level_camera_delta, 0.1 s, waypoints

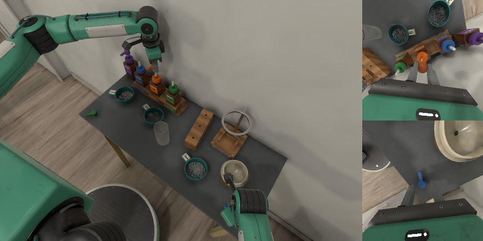R 176 788 88, 0 100 0, 85 0 52, 42. L -111 637 631, 0 100 0, -29 0 96, 24. Base. Camera 1617, 0 86 51, 100 0 0

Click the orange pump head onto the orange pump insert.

R500500500 L500501500500500500488 B500500500
